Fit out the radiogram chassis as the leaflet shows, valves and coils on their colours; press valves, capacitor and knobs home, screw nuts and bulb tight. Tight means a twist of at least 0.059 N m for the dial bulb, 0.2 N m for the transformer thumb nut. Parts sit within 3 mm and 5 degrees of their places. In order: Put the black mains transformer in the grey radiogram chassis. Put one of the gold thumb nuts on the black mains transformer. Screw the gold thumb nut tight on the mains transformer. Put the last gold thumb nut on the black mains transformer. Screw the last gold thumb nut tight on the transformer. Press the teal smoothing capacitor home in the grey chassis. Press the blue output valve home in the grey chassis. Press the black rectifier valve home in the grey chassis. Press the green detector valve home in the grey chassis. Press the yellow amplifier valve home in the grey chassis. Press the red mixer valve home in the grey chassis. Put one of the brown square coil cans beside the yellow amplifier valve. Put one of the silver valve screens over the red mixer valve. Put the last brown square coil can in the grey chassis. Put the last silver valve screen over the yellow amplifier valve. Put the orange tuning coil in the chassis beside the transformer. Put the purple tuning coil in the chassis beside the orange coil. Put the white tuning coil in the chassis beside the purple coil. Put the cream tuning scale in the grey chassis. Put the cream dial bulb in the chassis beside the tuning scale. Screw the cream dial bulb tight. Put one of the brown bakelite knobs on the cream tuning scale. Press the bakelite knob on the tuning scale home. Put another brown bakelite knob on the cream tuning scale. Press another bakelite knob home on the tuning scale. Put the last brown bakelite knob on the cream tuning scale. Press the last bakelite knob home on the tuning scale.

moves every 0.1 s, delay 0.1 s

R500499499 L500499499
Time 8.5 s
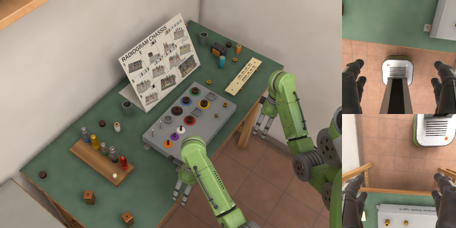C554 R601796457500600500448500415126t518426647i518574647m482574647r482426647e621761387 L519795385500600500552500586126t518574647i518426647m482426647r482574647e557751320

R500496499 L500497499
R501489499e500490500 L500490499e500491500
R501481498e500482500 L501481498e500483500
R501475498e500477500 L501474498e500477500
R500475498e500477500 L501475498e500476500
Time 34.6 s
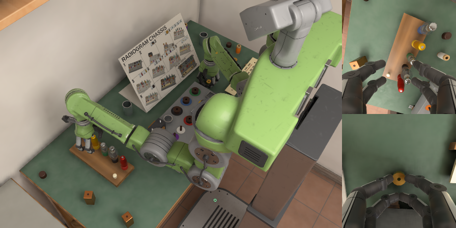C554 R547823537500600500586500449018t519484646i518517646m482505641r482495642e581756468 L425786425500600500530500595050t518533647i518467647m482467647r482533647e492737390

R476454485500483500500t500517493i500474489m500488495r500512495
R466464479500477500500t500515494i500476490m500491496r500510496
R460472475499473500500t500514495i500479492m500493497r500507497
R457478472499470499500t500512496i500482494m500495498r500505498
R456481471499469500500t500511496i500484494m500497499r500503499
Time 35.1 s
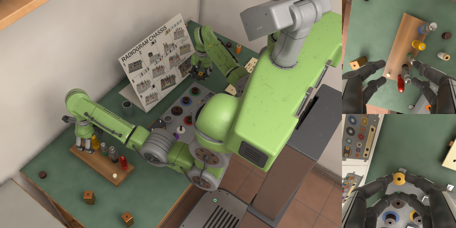C554 R534805529500600501597500477019t519483646i518518646m482505643r482494643e579750466 L425786425500600500530500595050t518533647i518467647m482467647r482533647e492737390

R458483468499468500500t500509496i500486495m500499499r500501499
R461483466499468500500t500508497i500489496m500501500r500499500
R464484461500468501500t500507498i500490497m500502501r500498501
R468485457500468501500
R473487454499469501500i500489496e493501490 Le499499501
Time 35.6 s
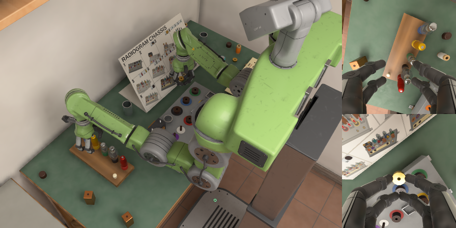C554 R511796510501600501593499538020t519482647i518518647m482507644r482492644e572744463 L425786425500600500530500595050t518533647i518467647m482467647r482533647e492737390

R477489452499469500500i500490497e494502490
R481491449499470500500t499506497i500491497m500502500r500498500e496504488 Le499498501
R484491448499471500500t499506498i500492498m500503501r500497501e499499487
R487492447499472500500t500505498i500493498m500503501e499501488
R488492447499472500500t500508497i500490496m500499499r500502499e499501488
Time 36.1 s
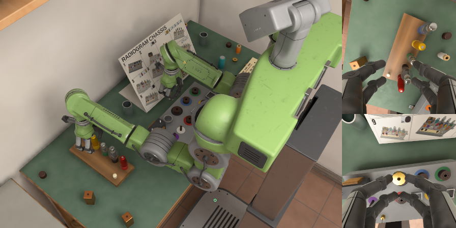C554 R500790485501600501560499580020t518482647i518518647m482510644r482489644e571744456 L425786425500600500530500595050t518533647i518467647m482467647r482533647e493736390

R490495452499475500500t500509497i500487495m500495498r500505498e498500490
R491496459499478501500t500510497i500486495m500494498r500506498e498498492
R493505468499483500500t500511496i500485495m500495498r500505498e498502494
R495513476499487500500m500497499r500503499
R498516487499493500500t500509497i500487496m500499500r500501500
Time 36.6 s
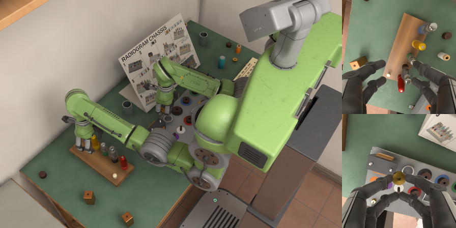C554 R496789464500600501527499596019t518483647i518518647m482506643r482493643e570745452 L425786424500600500530500595050t518533647i518467647m482467647r482533647e492737390

R499513494t500508497i500488496m500501500r500499500
R501508499i500489496m500501500
Rt500507498i500490497m500502501r500498501
hold
hold
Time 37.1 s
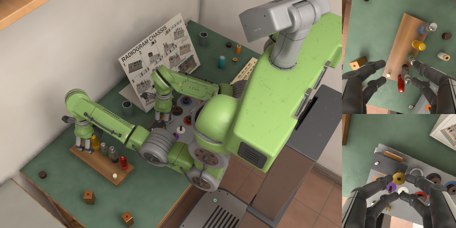C554 R495795461500600500521500598020t518482647i518518647m482508644r482491644e570748452 L425786425500600500530500595050t518533647i518467647m482467647r482533647e492737390

hold
Rt500506497i500492497m500501500r500498500
Rt500505498i500493498m500502501
R502499500m500503501r500497501
Rt500507498i500489497m500499500r500501500
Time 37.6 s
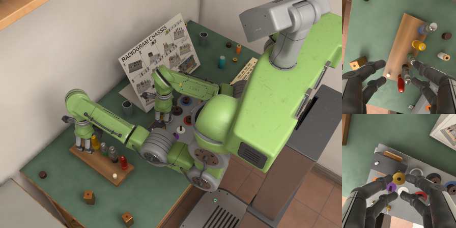C554 R495795461500600500521500598020t518482647i518519647m482511645r482489645e570748452 L425786425500600500530500595050t518533647i518467647m482467647r482533647e492737390

Rt500510497i500486495m500495498r500505498
hold
R501500500500499500500t500509497i500487496
Rt500507498i500490497m500501501r500499501
R500501501500500499500t500506498i500491497m500503501r500497501
R500502501500500498500t500505498i500493497m500504501r500496501
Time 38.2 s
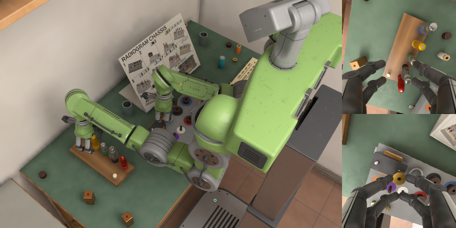C554 R495795461501600500521500598020t518483647i518519647m482507644r482492644e570747452 L425786425500600500530500595050t518533647i518467647m482467647r482533647e492737390

R500503500t500504498i500494498m500505501r500496501
R500503500499500499500r500496501
R501505500t500506498i500491497m500499500r500501500
R501506500t500510496i500486495m500493497r500507497
R501506500t500513495i500480493m500488495r500512495
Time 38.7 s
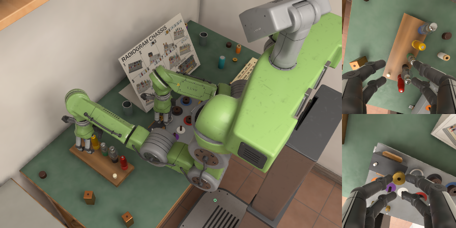C554 R495797461503600499521500598020t518482647i518519647m482511645r482488645e568748452 L425786425500600500530500595050t518533647i518467647m482467647r482533647e492737390

R501505500i500481493r500509496
R501506500i500482494m500495498r500505499
R501506500t500511496i500484494m500497499r500503499
Ri500485494m500498499
R502501500t500510497i500486496m500499500r500501500
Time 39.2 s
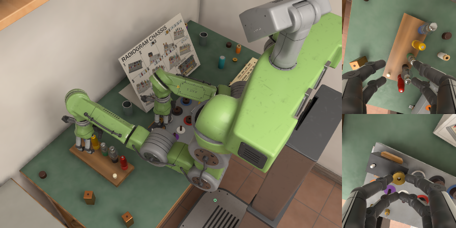C554 R494800461503600499521500598019t518483646i518518647m482506643r482493643e568749452 L425786425500600500530500595050t518533647i518467647m482467647r482533647e492737390

Rt500509497i500487496m500499500
Ri500488496m500499500r500500501
R501501498501512500500t500508497i500489496m500501500r500499500
R500501496501533502500t500507498i500490497m500502500r500498500
R498501494501551503500t500506498i500491498m500502501r500498501
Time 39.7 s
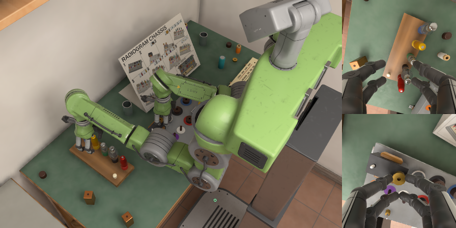C554 R494800461503600500526500597019t518483647i518518647m482507644r482492644e569750452 L425786425500600500530500595050t518533647i518467647m482467647r482533647e492737390

R496501494501558502500t500507498r500498501
R495501495500559500500i500490497r500499500
R493501496500559500500i500491497
R493501498500558500500t500507498i500492497
R493501499500558500500m500501500r500499501
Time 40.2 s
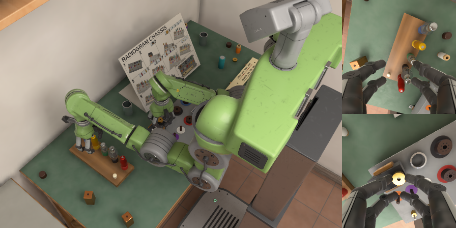C554 R491801458500600501597500525020t518482647i518518647m482509645r482490644e566756451 L425786424500600500530500595050t518533647i518467647m482467647r482533647e492737390

R493501501499559500500t500506498e491503502
R493501503499559500500
R494501505500559500500
R495501506500558500500
R496501507500559500500
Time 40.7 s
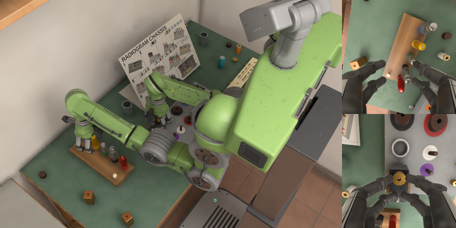C554 R487801459500600501572500430020t518483647i518519647m482510645r482489645e561758452 L425786425500600500530500595050t518533647i518467647m482467647r482533647e493737390

R498501508500559500500
R500501509500558501500
R501500509500558501500i499491497m500499499r500501499
R503500508499559500500t501507498i499490498
R505501508499559500500i499490497m500498499r500502499e500502503
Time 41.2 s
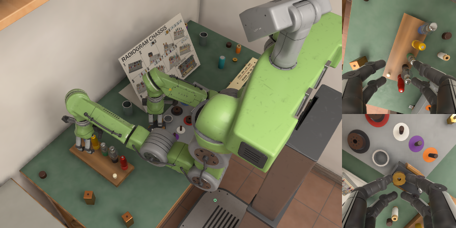C554 R486801463500600501478501402020t518483647i518519647m482510644r482490645e559762454 L425786425500600500530500595050t518533647i518467647m482467647r482533647e493737390

R506501507500559500500t500508497i499489497m500498500r500502499e504499502 Le498504501
R508501506500559500500i499489497e505499501
R509501505500559500500i499490497e506501501
R510501503500559500500i499491497m500501500r500499500e508500500 Le499500501
R510501501500558500500
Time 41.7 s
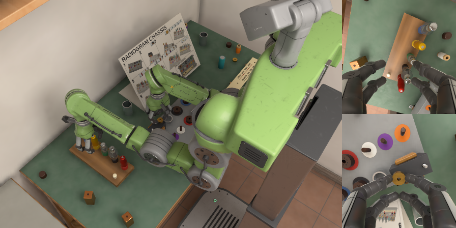C554 R489801467500600500405500468020t518482647i518518647m482508644r482492643e562762454 L425786424500600500530500595050t518533647i518467647m482467647r482533647e492738390

R510501500500558500500t500507497i499491497
R509501498500559500500t500508497i499490497m500499500r500501500
R509501496500559500500t500510497i499488496m500497499r500503499
R507500496500546500500t500512496i499485495m500494498r500506498
R504500498500524500500i499485495
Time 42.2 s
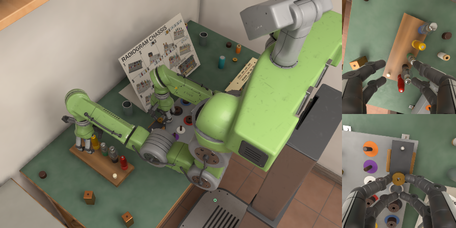C554 R493801466499600500423500563019t518482647i518518647m482507643r482492643e565766454 L425786424500600500530500595050t518533647i518467647m482467647r482533647e492738390

Ri499486495m500497498r500503499
Rt501510496i499488496m500499499r500501499
Rt501509497i499489497m500501500r500499500
R501501500t500505498i499495498m500500501r500500501
R501501500500501500500t499500500i500499500m500499500r500501500
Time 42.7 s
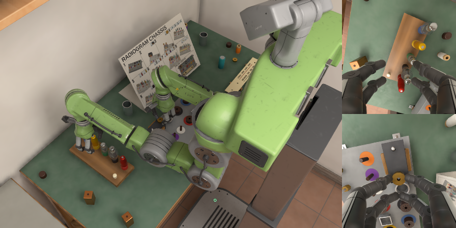C554 R493801465499600500431500572020t519482647i518518647m482507643r482492643e565766454 L425786425500600500530500595050t518533647i518467647m482467647r482533647e492738390

Rt499499500i500501500m500500499r500500499
Rt500499500i500501500m500501500r500499500
R500500501501488500500t500498500i500502500m500502500r500497500
R497499503501466500500t500498500i500503500m500503500r500497500
R495499504500449500500t500495500i500505500m500511502r500490502
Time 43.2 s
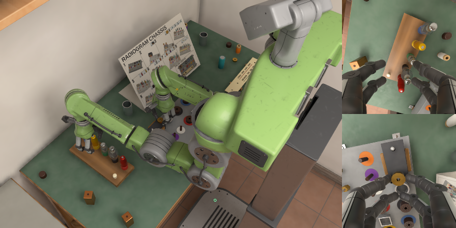C554 R493801466500600500423499564025t518479647i518520647m482508643r482491643e564766454 L424786425500600500530500595050t518533647i518467647m482467647r482533647e492738390

R493499503500443500500t500497500i500503500m500512503r500489503
R493499502500442500500m500511503r500490503
R492499500500443500500r500494501
R493499498500443500500r500496501
R493499496500443501500m500502500
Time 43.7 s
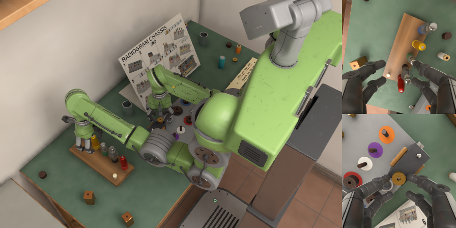C554 R489801467500600500404500470031t518476647i518523647m482522647r482478646e561761454 L425786425500600500530500595050t518533647i518467647m482467647r482533647e492738390

R495499494500442501500
R496499493500442500500
R497499492500443500500
R498499492500443501500
R500500491500442501500
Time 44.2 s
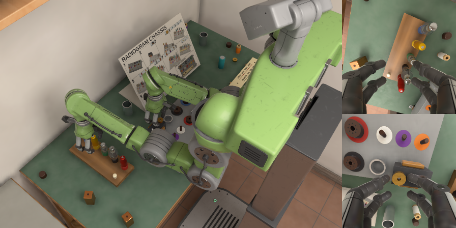C554 R486801463500600500475500403031t518476647i518523647m482523647r482477647e560757453 L425786425500600500530500595050t518533647i518467647m482467647r482533647e492738390

R503500491500442500500
R504499492501443500500
R505499492500443500500
R507499493500442500500
R508500495500442500500
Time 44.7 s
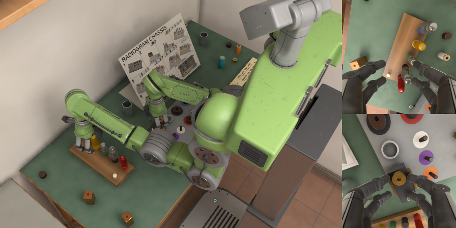C554 R487801459500600500569500428031t518476647i518523647m482523647r482477647e563754452 L425786425500600500530500595050t518533647i518467647m482467647r482533647e492738390

R509500496500442500500
R510499498500443500500
R510499499500443500500
R510500501500443500500
R510500503500442500500
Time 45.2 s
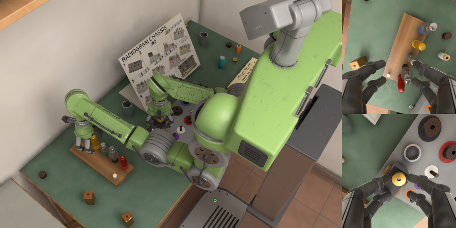C554 R491801458500600501598500521031t518476647i518523647m482523647r482477647e567750451 L425786425500600500530500595050t518533647i518467647m482467647r482533647e492738390

R509499504500442500500
R507499506500442500500
R506500507500443500500
R505500508500443500500
R503499509500442500500e501495502
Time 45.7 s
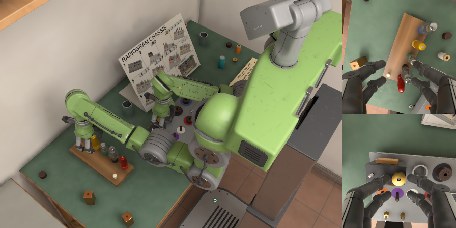C554 R494801461500600501534499594031t518476647i518523647m482523647r482477647e571746452 L425786425500600500530500595050t518533647i518467647m482467647r482533647e492738390

R502499507500454500500e499499502
R501499504500476500500
hold
hold
hold
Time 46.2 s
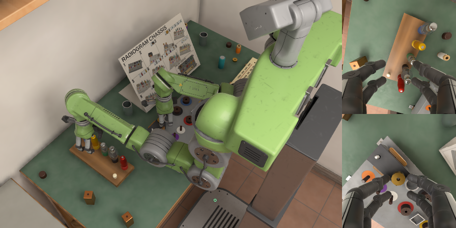C554 R495801463500600500482500598031t518476647i518523647m482523647r482477647e571746452 L425786425500600500530500595050t518533647i518467647m482467647r482533647e492738390

Rt501506500i500494500m500495500r500506500
hold
Rt500506500i500494500m500495500r500506500
Rt500502499i500498499m500499499r500502499
Rt500510496i500487495m500488496r500512495
Rt500517492i500476489m500478490r500522489
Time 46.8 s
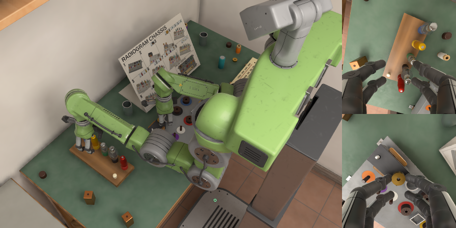C554 R495801463500600500483500598021t519481647i518518647m482518646r482484646e571746452 L425786425500600500530500595050t518533647i518467647m482467647r482533647e492738390

R501500498500512500500t500521491i500471486m500475488r500525488
R501499495500534500500t500519491i500473487m500485492r500515492
R500499492500550500500t500519492i500474488m500487494r500513494
R499499492500557501500t500518493i500475489m500488495r500511495
R497499492500558501500i500476489m500489495
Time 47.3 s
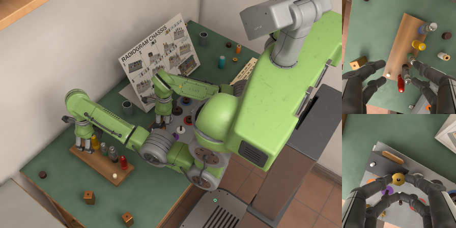C554 R494801461500600500522500598018t518483646i518517646m482506642r482495641e570748452 L425786425500600500530500595050t518533647i518467647m482467647r482533647e492738390

R495499493500558500500t500517494i500478491m500490496r500510496
R494499495500558500500t500515494i500479491m500492496r500508496
R493499496500558500500t500514494i500481492m500494497r500506497
R493500498500558500500t500512496i500483494m500496499r500504499
R492500499500558501500t500510496i500485494m500498499r500502499
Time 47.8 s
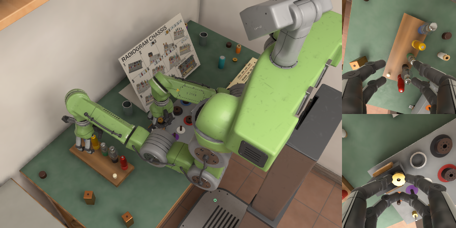C554 R491801458500600500597500523018t518483647i518517646m482507642r482495642e566753451 L425786425500600500530500595050t518533647i518467647m482467647r482533647e492738390

R493499501500558501500i500486495r500501500
R493499503500557500500t501508497i499487496m500499500r500501500
R494500505499557500500i499488496m500500501r500499500
R495500506500558500500i499488496m500500499
R496499507500558500500i499488496m500500499
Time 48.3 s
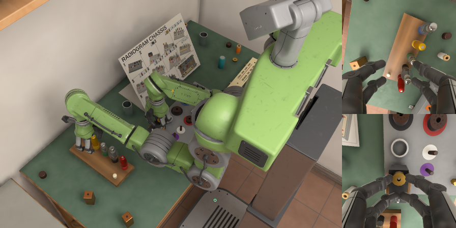C554 R487801459500600500570500429019t519483647i518518647m482508644r482493643e561757452 L425786425500600500530500595050t518533647i518467647m482467647r482533647e492738390

R498499508500557500500t500507498i499489496
R500500509500558501500t500508497i499487495m500499500r500502500
R501500509500558500500t500510496i499485494m500497499r500503499
R503500509500558500500i499485494
R505499508500557500500t500509497i499486495
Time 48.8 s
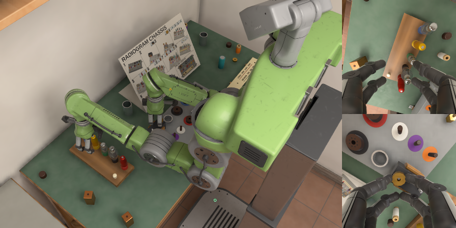C554 R486801463500600500476500403019t519483647i518517646m482508643r482494643e559761454 L425786424500600500530500595050t518533647i518467647m482467647r482533647e492738390

R506499507500557500500i499486495
R507500506500558500500e502503502
R509500505500558500500e506498501 Le499500501
R510499503500558500500i499487496m500499500r500501500
R510500501500558500500
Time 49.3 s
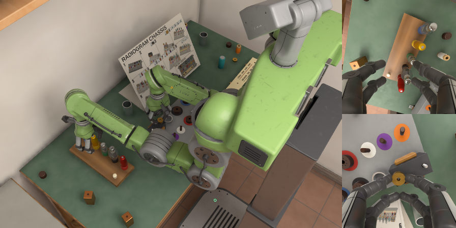C554 R489801467500600500405500469019t519482647i518518647m482508643r482494643e562763454 L425786425500600500530500595050t518533647i518467647m482467647r482533647e492738390

R510500500500557500500t500508497i499488496r500501500
R509500498500557500500i499489496m500501500r500499500
R509500496500558500500t500507497i499490496
R507499496500546500500i499490497
R504499498500524500500t500508497i499488496m500499500r500501500
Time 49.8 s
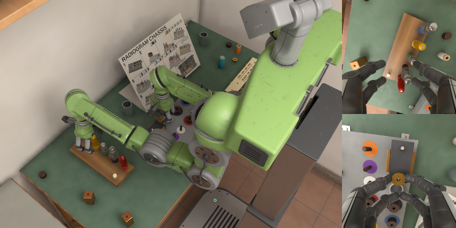C554 R493801466500600500423499564019t518482647i518518647m482509643r482493643e564767454 L425786425500600500530500595050t518533647i518467647m482467647r482533647e492738390

Rt500510496i499485494m500496498r500504498
Rt500512496i499484494m500495498r500505498
Ri499484494
Rt500506498i499492497m500498499r500502499
R501500500t500499500i500500501m500501500r500499500
Ri500501500m500502500r500498500
Rt500499500i500502500r500498501
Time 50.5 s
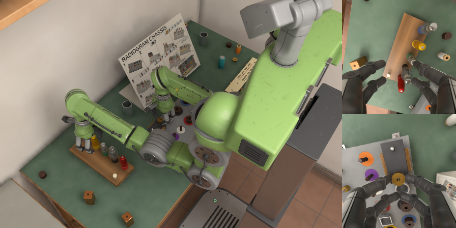C554 R493801465500600500431500573022t518481647i518518647m482508643r482493643e564767453 L425786425500600500530500595050t518533647i518467647m482467647r482533647e492738390

R500499501500488500500t500498499i500502499m500503500r500497500
R497499503500466500500t500497500i500503500m500503501r500497501
R495499504500449500500t500496500i500504500m500509502r500489502
R494500503500443500500t500498500m500510503r500488503
R493499502500443500500m500509502r500490502
